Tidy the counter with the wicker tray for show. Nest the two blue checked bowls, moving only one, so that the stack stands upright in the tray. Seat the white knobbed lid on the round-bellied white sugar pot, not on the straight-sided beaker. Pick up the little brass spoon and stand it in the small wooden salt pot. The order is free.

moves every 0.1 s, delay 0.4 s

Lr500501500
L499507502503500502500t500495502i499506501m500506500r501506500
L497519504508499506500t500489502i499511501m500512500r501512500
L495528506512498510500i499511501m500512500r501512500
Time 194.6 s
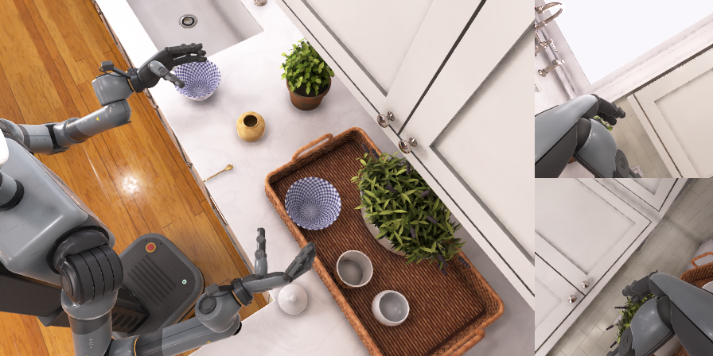C566 R514712304532491594593486467096t517487622i529606624m506607625r482607621e400757241 L453694411594484469468497405096t517513622i529394624m506393625r482393621e335763396

L494530507514498511500t500489500i499512500m500512500r501512500
L493530507515498511500t500490500i499512500m500512500r501512500e475490510
L493530508515497511500t500490500i499511500m500512500r501512500e476489510
L492529508515497512500t500489500i499511500m500512500r501512500
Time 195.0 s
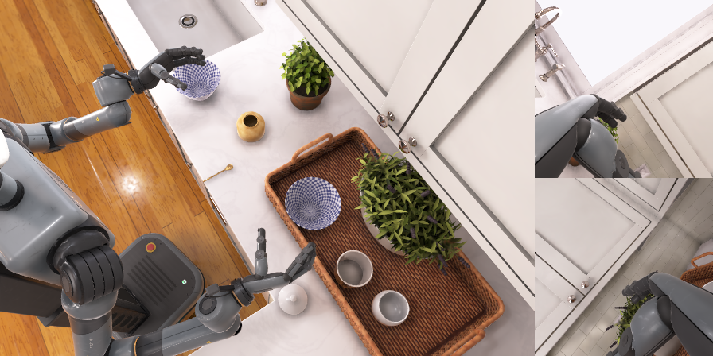C566 R515712303532491594593486467096t517487622i529606624m506607625r482607621e400757241 L452700412595492469469503405086t517505624i528403625m506402625r483402621e332762397

L491527508515497511500t500490500i500505500m500505500r500505500
L490525509515496511500t500492500i500504500m500505500r500504500
L490524509514496511500t500495499i500505499
L489523509514496511500t500501500i500502500
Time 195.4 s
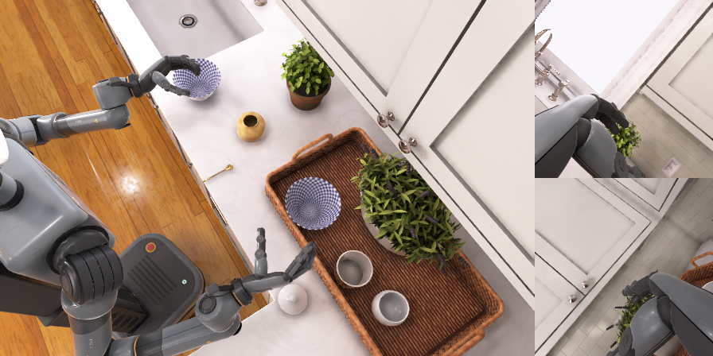C566 R515712304532491594593486467096t517487622i529606624m506607625r482607621e400757241 L449714416595515473471518406059t517493624i527417625m506417625r484418621e321758401

L488522510514496511500t500497500i500503500m500502500
L487521511515496511500t500499500i500499500m500500499e483488505
L486520511515495511500t500499500m500499500
L484519511514495511500m500499500
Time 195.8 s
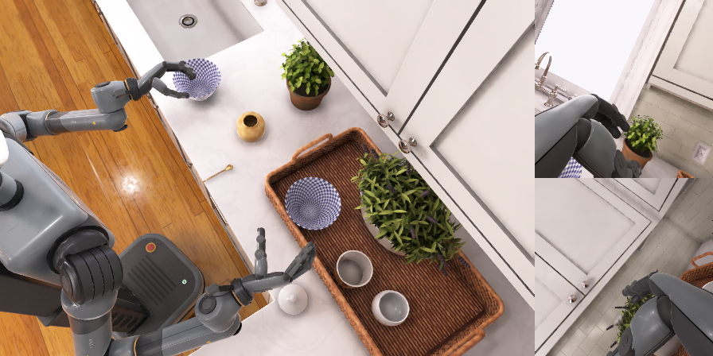C566 R514712304532491594593486467096t517487622i529606624m506607625r482607621e400757241 L445725420592535484472534410043t517483624i526425624m506423625r485423621e313755403

L484518511514495511500
L484517512514494511500
L483516513514494511500e487491501
L482516514515494510500e487490501
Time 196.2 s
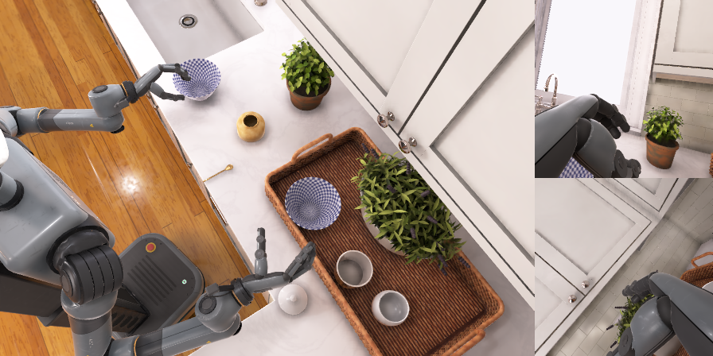C566 R514712304532491594593486467096t517487622i529606624m506607625r482607621e400757241 L439735425586552500471548417042t517482624i526424624m506423624r485423621e307751404

L482517515515494510500e488492499
L486519516513494510500
L490523517512495509500
L496524517510496507500
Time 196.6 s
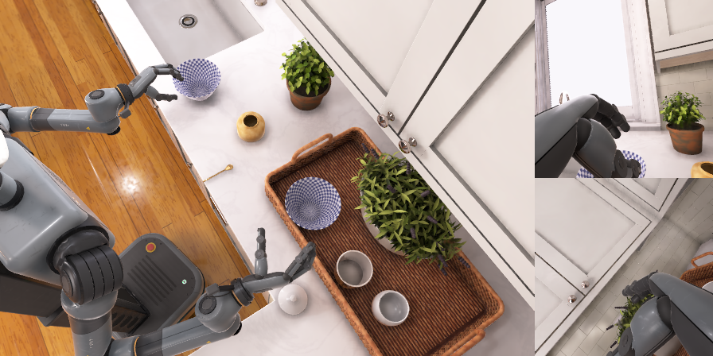C566 R515712304532491594593486467096t517487622i529606624m506607625r482607621e400757241 L431742431576563519469560426042t517483624i526424624m506423624r485423621e301747403

L502523515507497505500
L504516510504499503500
L502507504
L500501501
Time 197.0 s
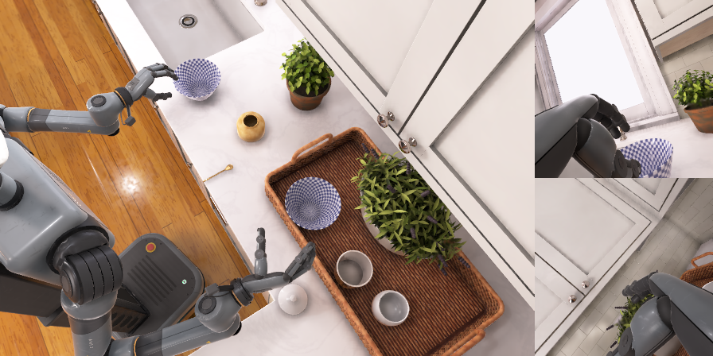C566 R514712304532491594593486467096t517487622i529606624m506607625r482607621e400757241 L425751438564567537466569436042t517483624i526424624m506423624r485423621e297745402

hold
Lt500499500r500501500
L504504497500499501500t500495500i500504500m500505500r500505500
R500500500 L509511493e510507499
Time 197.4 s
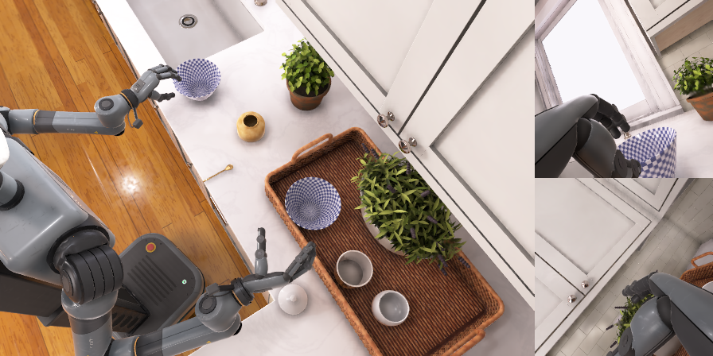C566 R515712304532491594593486467096t517487622i529606624m506607625r482607621e400757241 L426757442561567542464571439042t517483624i526424624m506423624r485423621e299748402

L512517493t500495500i500504500m500505500r500505500e512509498
L511520497t500497499i500501500m500501500e511510496
L508520502t500488497i500506499m500503499e509508497
L505517506t500499500i500501500m500501500
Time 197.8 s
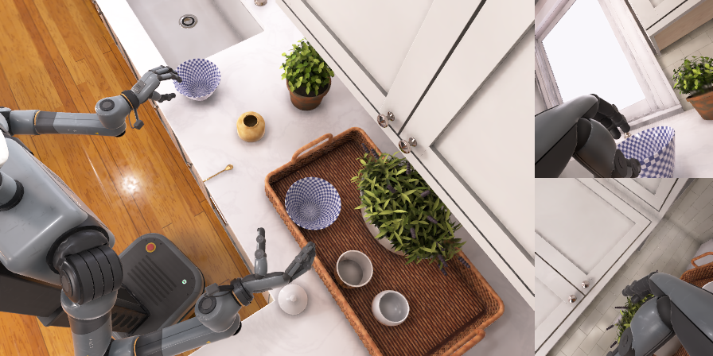C566 R514712304532491594593486467096t517487622i529606624m506607625r482607621e400757241 L427758441561567542464571439038t517480624i526426624m506426624r485426621e300748402

L503511505t500493499i500504500m500503500
Lt500505502i500498501m500499501
Lt500504501i500499500m500500501
L500500500i500499500m500499500
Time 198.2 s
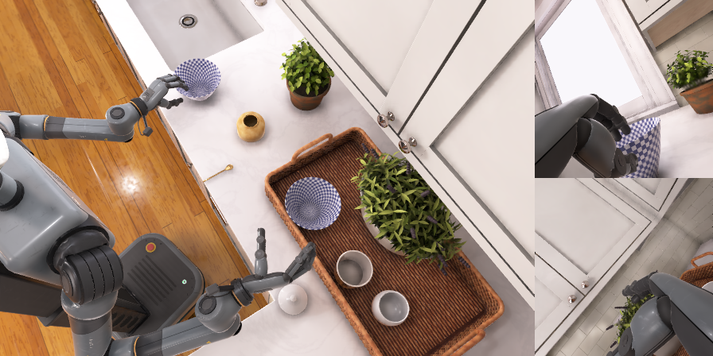C566 R515712303532491594593486467096t517487622i529606624m506607625r482607621e400757241 L431766441560567543464571439025t517472622i526431624m506430624r485430621e304752400

Lt499500500m500501500r500501500
Lt500495500i500504500m500506500r500505500
Lm500505500
Lt500495500i500504500m500506500r500505500
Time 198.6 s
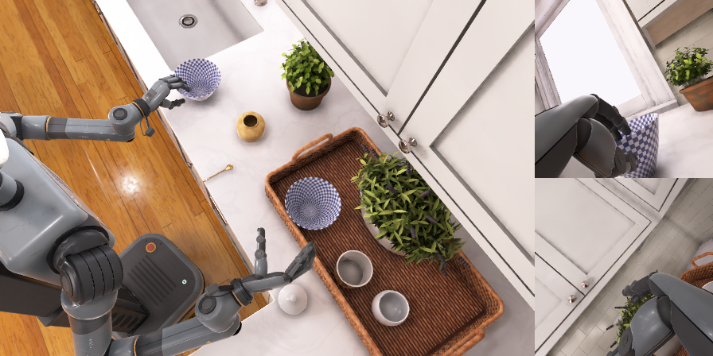C566 R514712304532491594593486467096t517487622i529606624m506607625r482607621e400757241 L432768442560567542464571439028t517475624i526430624m506430625r485430621e305753400

Lt500496500i500504500m500506500r500505500
Lt500496500i500504500m500505500r500505500
Lt500496500i500504500m500506500r500505500
Lt500496500i500504500m500506500r501506500
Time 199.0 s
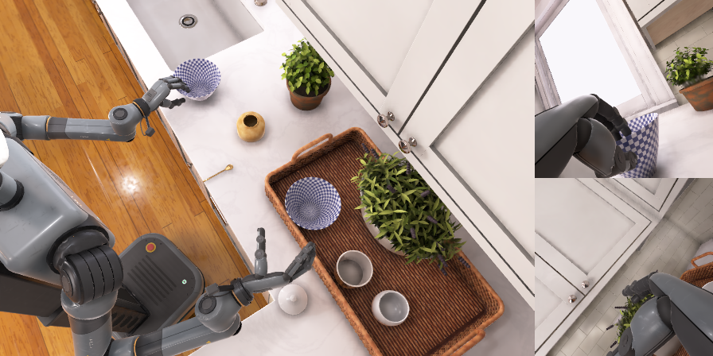C566 R514712304532491594593486467096t517487622i529606624m506607625r482607621e400757241 L432768442560567542464571439020t517471624i525433624m506435625r486434621e305753400

Lt500495500i500504500m500506500r501506500
Lt500495500i500505500m500506500r501506500
Lt500501500i500505500r500501499
Lt500501499i500505500
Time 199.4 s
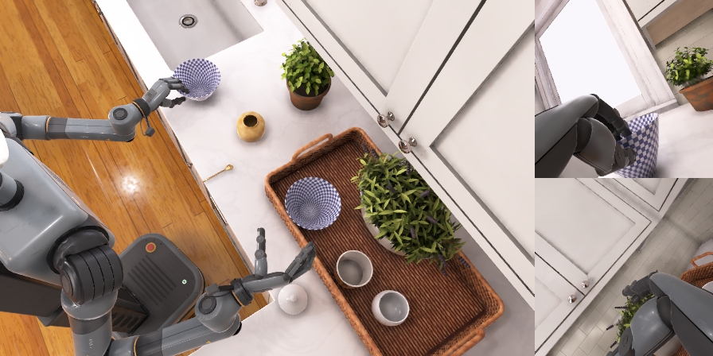C566 R514712304532491594593486467096t517487622i529606624m506607625r482607621e400757241 L432768442560567542464571439010t517466624i525438625m506442625r486440621e305753400

Li500505500m500501499
Lt500492498i500503499m500503498r500501500
Lt502480494i499508496m500506497r500502499
Lt503471488i499513493m500509496r500503499
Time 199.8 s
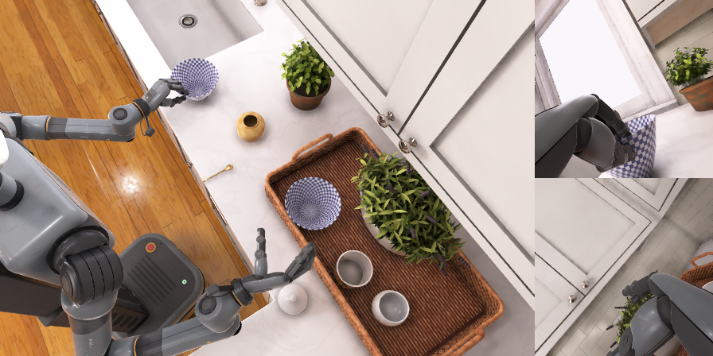C566 R514712303532491594593486467096t517487622i529606624m506607625r482607621e400757241 L432768442560567542464571439002t517464624i524444625m506448625r487444621e305753400

Lt504471486i499516492m500510495r500503499
L500491500t504472487m500511494
L500478499r500503499
L503467493501502500500r500503499
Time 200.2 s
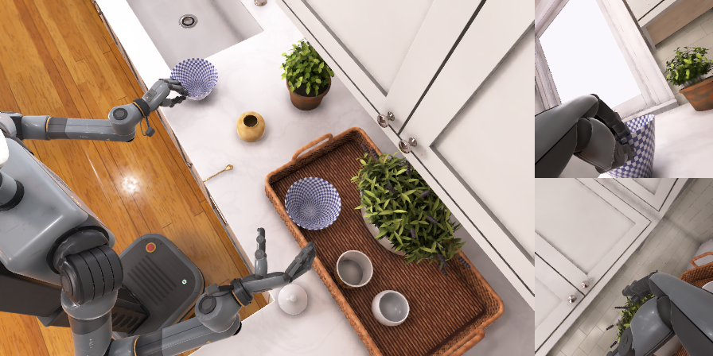C566 R514712304532491594593486467096t517487622i529606624m506607625r482607621e400757241 L432768442560568542464570439000t517461623i524446624m506449625r487444620e305753400

L506461484501505499500i499518492r500503499e501489513
L511461474501509499500
L515466466501512499500
L519470461502514499500
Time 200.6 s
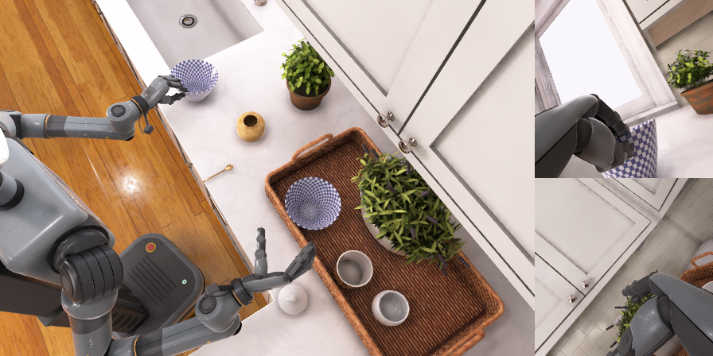C566 R514712304532491594593486467096t517487622i529606624m506607625r482607621e400757241 L432763441560568542464570439000t517460623i524444625m506449625r487445620e305752401

L521473459502515499500e513493514
L522476459501516499500e516493515
L524479459501516499500e520494514
L526481459501517498500e524496513
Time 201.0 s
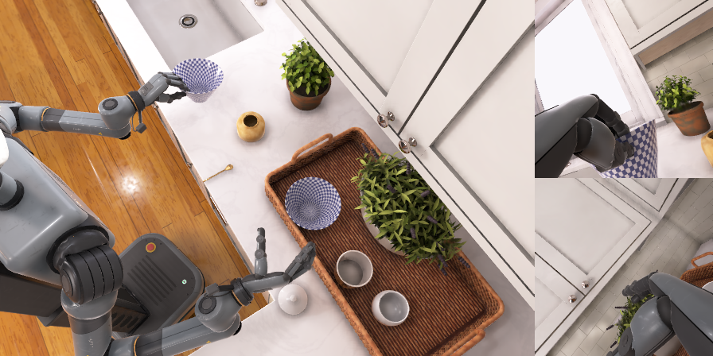C566 R514712304532491594593486467096t517487622i529606624m506607625r482607621e400757241 L438748429566567534456571445000t517460623i524444625m506449625r487446620e306748406

L528483459501518498500e527496513
L530488460501518499500e530496512
L532491460501518499500e533495510
L533494461501519498500e534495508
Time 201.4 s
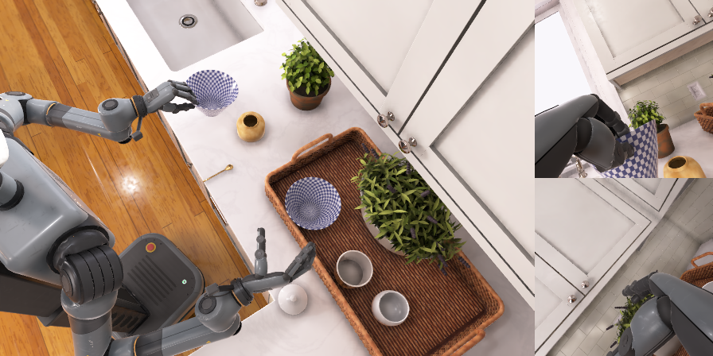C566 R514712304532491594593486467096t517487622i529606624m506607625r482607621e400757241 L448738411573566519445572458000t517460623i524444625m506449625r487446620e314746412

L534495462501519498500e537495507
L536497463501518498500e540495504
L538498464501517498500e543493502
L540499466500517499500
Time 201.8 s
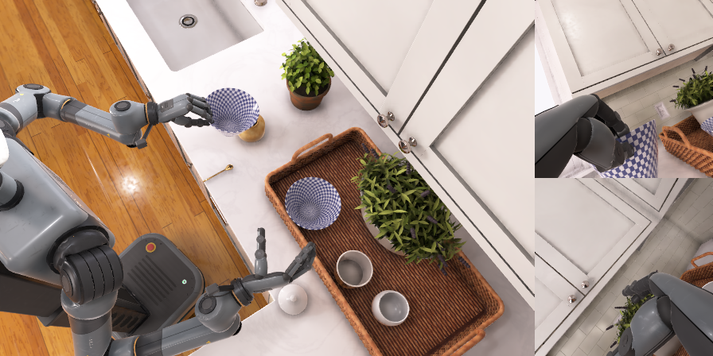C566 R515712304532491594593486467096t517487622i529606624m506607625r482607621e400757241 L461734394576565500437573474000t517460623i524444625m506449625r487446620e327744418

L541500468500516499500
L542500469500515498500
L543501470500515498500
L544502471501514499500
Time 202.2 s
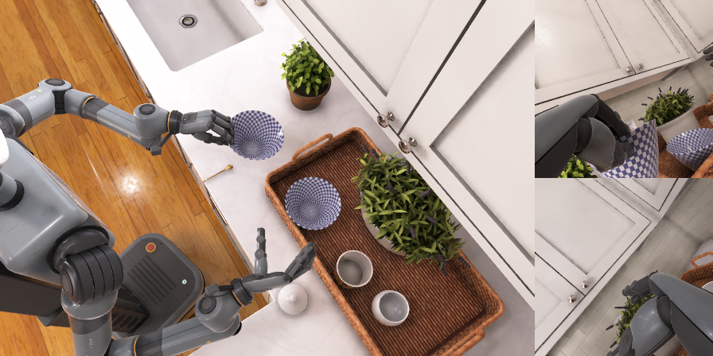C566 R514712304532491594593486467096t517487622i529606624m506607625r482607621e400757241 L477733377574564481434574493000t517460623i524444625m506449625r487446620e344741420

L545502473501513499500t502474488i498519491r500504499
L544501475500512498500
L541502478500511498500
L533502482500509499500
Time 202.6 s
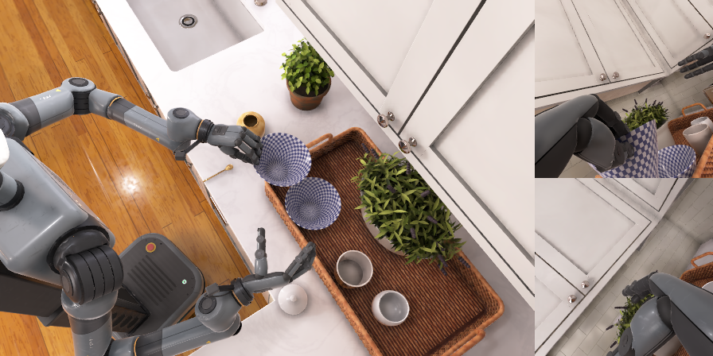C566 R515712304532491594593486467096t517487622i529606624m506607625r482607621e400757241 L495734364568564465434575508000t517460623i524444625m506449625r487446620e364736418

L524501488500506499500
L514500493500503499500
L506499498
hold
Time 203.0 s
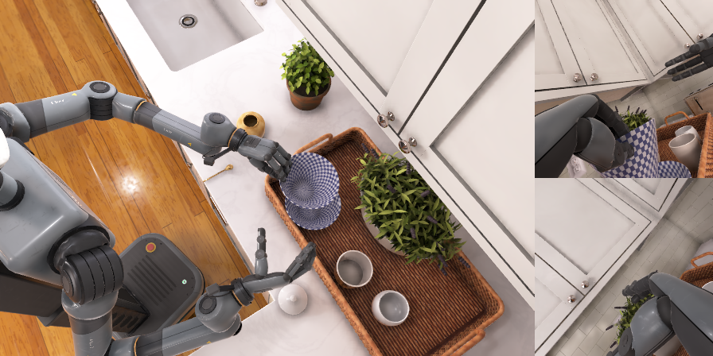C566 R515712304532491594593487467096t517487622i529606624m506607625r482607621e400757241 L513736353561564454437575521000t517460623i524444625m506449625r487446621e384728409

L499499502r500504498
L499499501499500499500
hold
L499503500
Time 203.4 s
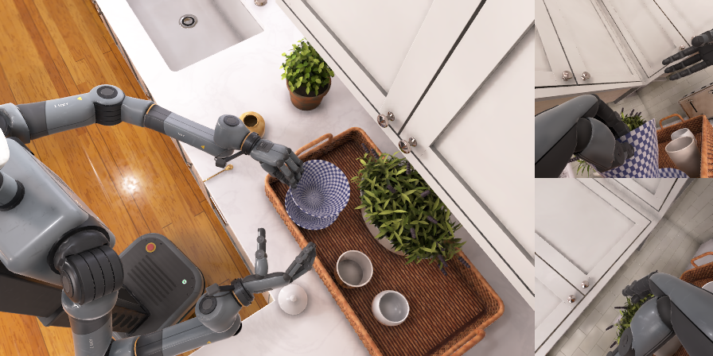C566 R515712304532491594593486467096t517487622i529606624m506607625r482607621e400757241 L519736350559564451438575524000t517460623i524444625m506449625r487446621e392724402

L497515499500500498500
L496528497500499497500
L496537497500499497500
L497539498500500497500
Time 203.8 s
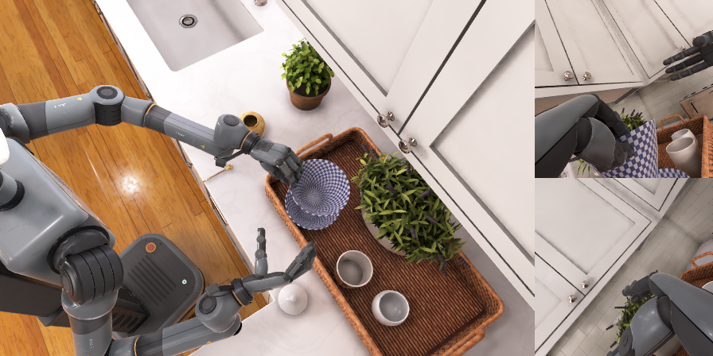C566 R515712304532491594593486467096t517487622i529606624m506607625r482607621e400757241 L519736351560564451439576523000t517460623i524444625m506449625r487447621e392725402

L498534499500500498500
L499524499
L499511500
hold
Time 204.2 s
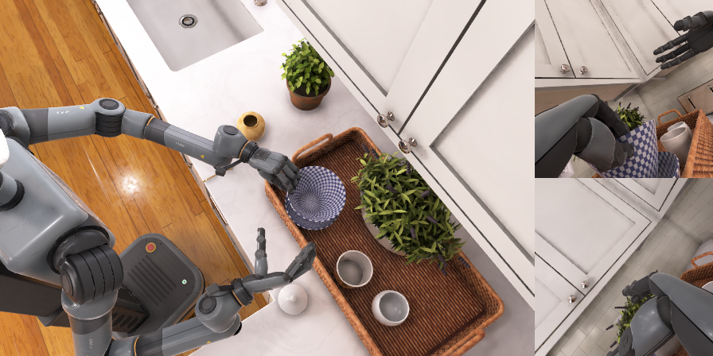C566 R515712304532491594593486467096t517487622i529606624m506607625r482607621e400757241 L518749350562562451441577523000t517460623i524444625m506449625r487447621e389733398

L499499500
hold
hold
L500501500
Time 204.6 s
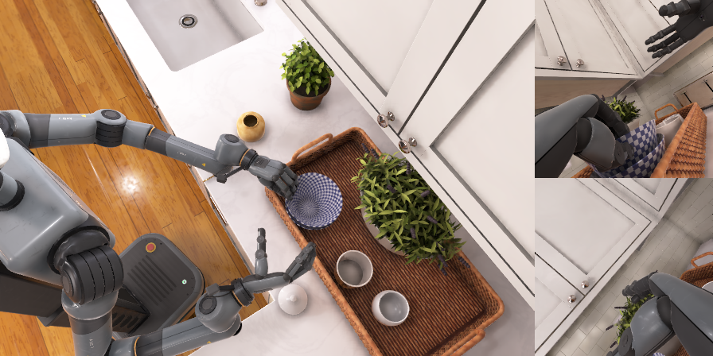C566 R515712304532491594593486467096t517487622i529606624m506607625r482607621e400757241 L517758349562561451441578523000t517460623i524444625m506449625r487447621e389739392

L500503501
L499504501
L499503500
L499503499
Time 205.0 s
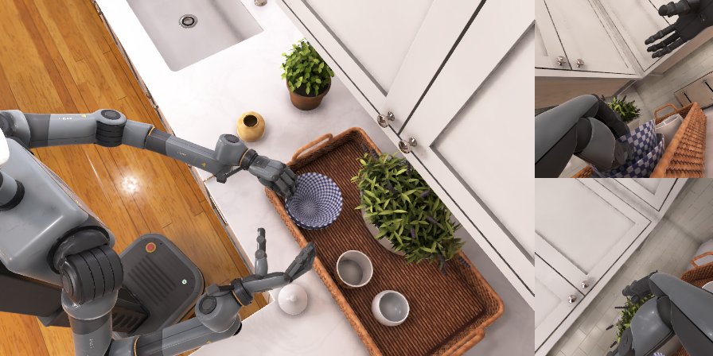C566 R515712304532491594593486467096t517487622i529606624m506607625r482607621e400757241 L517758349562561451441578523000t517460623i524444625m506449625r487447621e389739392

L499503500e501499501
L499504500e501498502
L499499500e500501499
hold
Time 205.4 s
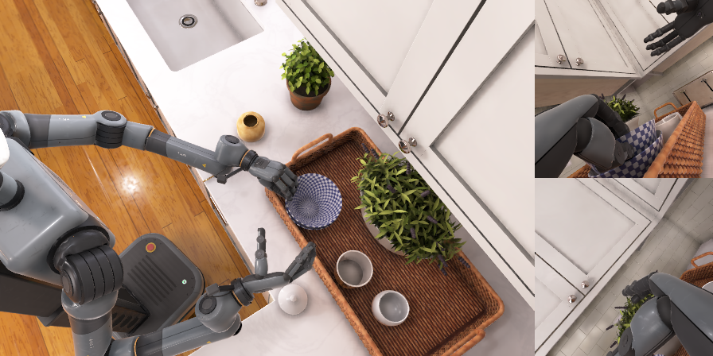C566 R515712304532491594593486467096t517487622i529606624m506607625r482607621e400757241 L518760349562561451441578523000t517460623i524444625m506449625r487447621e389739392

L501498500
hold
hold
hold
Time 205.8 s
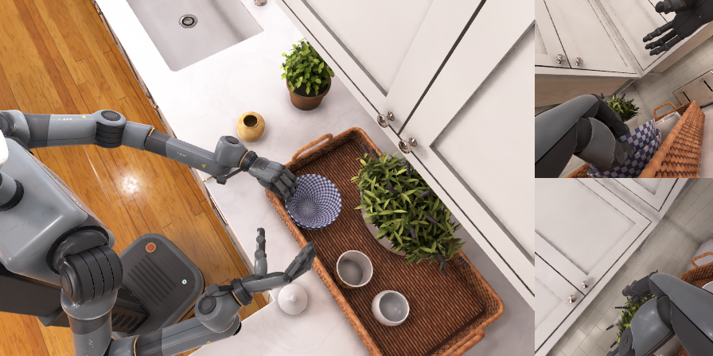C566 R514712304532491594593486467096t517487622i529606624m506607625r482607621e400757241 L517760349562561451441578523000t517460623i524444625m506449625r487447621e389739392

L499500500t501479491i499516493m500508496
L499501501500500500500t500492498i500506498m500503499r500501499
Lt500501500i500499500m500499500r500499500
Lt500501500i500499500r500499500e500498503
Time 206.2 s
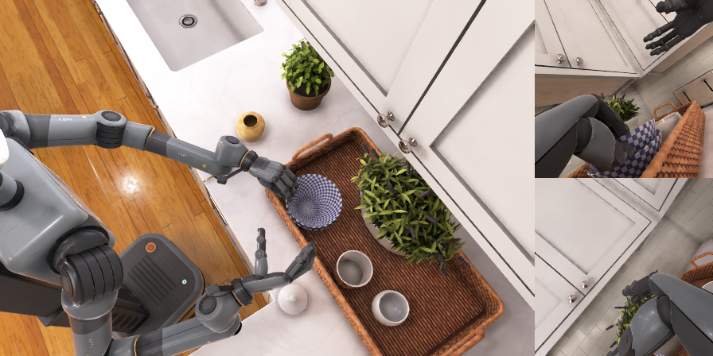C566 R515712304532491594593486467096t517487622i529606624m506607625r482607621e400757241 L517760349562561451441578523000t517460623i524444625m506449625r487447620e389739391

L500500500t500502499i500499499m500499499r500498500
L500499500t499503500i500499499m500498499r500497500
L499498501t499506500i500497499m500494499r500494500
L498497502t499509501i500495500m500489500r499493500
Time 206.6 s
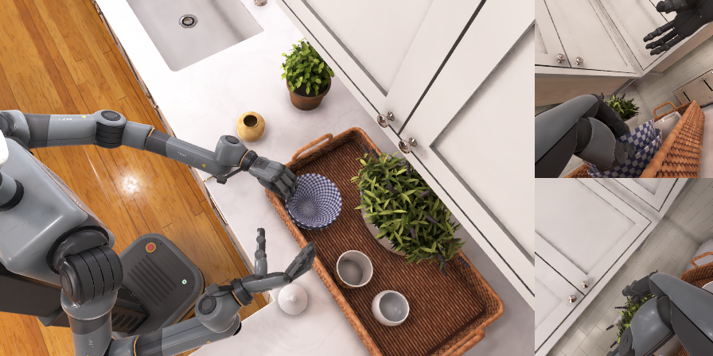C566 R514712304532491594593486467096t517487622i529606624m506607625r482607621e400757241 L517760350562562451441577523000t518461623i525441625m506447625r487446621e389739392

L497496503t499510501i500497500m500492500
L495494504t499509501m500496500
L492488506t499503501i500501500
L489482509t500498500
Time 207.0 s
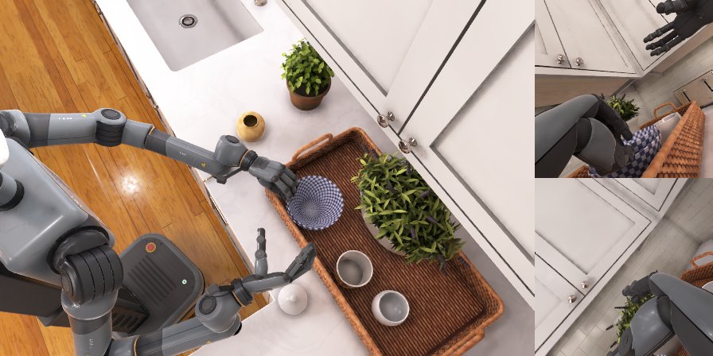C566 R515712303532491594593486467096t517487622i529606624m506607625r482607621e400757241 L517760350562561451441578523006t518464622i525439624m506443624r486441621e389738393

L487476511t500496500
L487473510
L490475508
L493482506
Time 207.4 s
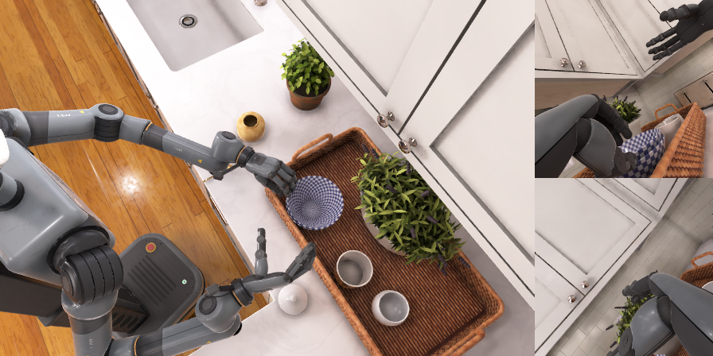C566 R515712303532491594593486467096t517487622i529606624m506607625r482607621e400757241 L514756352562562452441578523019t517473624i525437625m506437624r486437621e386738396

L496490503
hold
hold
hold
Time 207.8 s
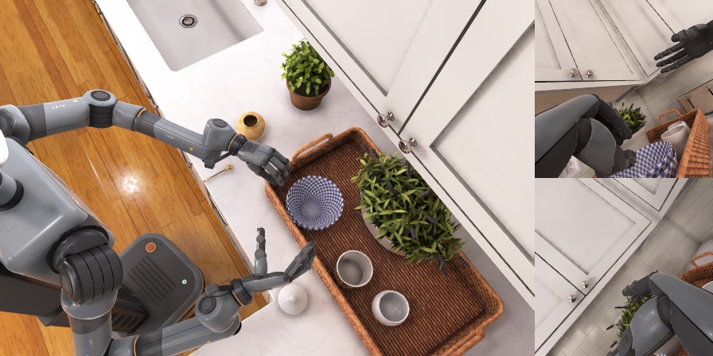C566 R514712304532491594593486467096t517487622i529606624m506607625r482607621e400757241 L509746356562561452441578523015t517469624i525437625m506437624r486437621e382735406

Lt500501500i500498500m500501500
Lt500510502i501488503m500507496r500504498
Lt500526502i503474503m500518477r501517485
Lt500536499i503465499m500517462r501525464
Lt501531497i503471496m500510463r501516459
Lt500520496m500501475r500504465
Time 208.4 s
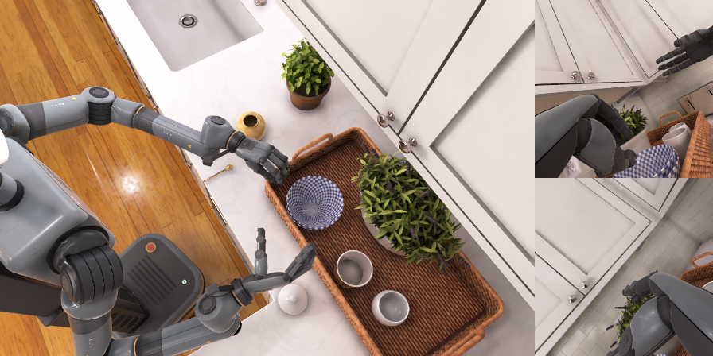C566 R514712304532491594593486467096t517487622i529606624m506607625r482607621e400757241 L509744356562561451441578523016t517469624i525437625m506437624r486437621e381733408

Lr500499484
Lr500501494
Lr500499497
Lt500501500
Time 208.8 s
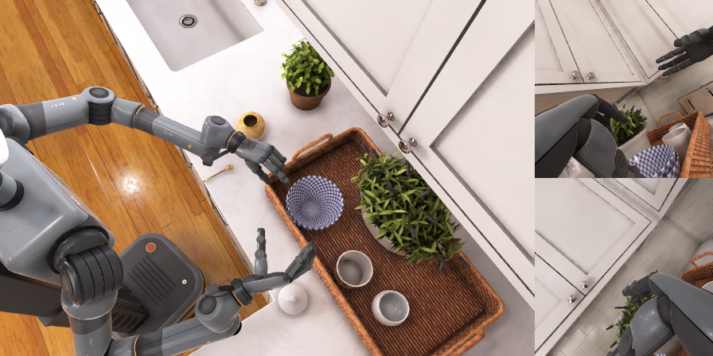C566 R514712304532491594593486467096t517487622i529606624m506607625r482607621e400757241 L509744356562561451441578523058t517503624i528401626m506457587r487462586e381733408

Lr500499498
hold
Le500504497
hold
Lt500499500e500507494
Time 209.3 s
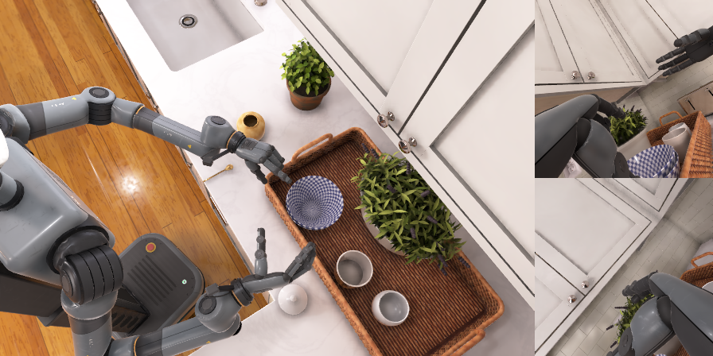C566 R514712304532491594593486467096t517487622i529606624m506607625r482607621e400757241 L509744356562561451441578523071t517513622i529395624m506456575r487460567e381733408

L497499504503504498500t500494502i499506501
L492500510508510496500t500489502i499511501
L488500514511514495500t500486502i499512501
L488500515512514495500t500489499i499512495
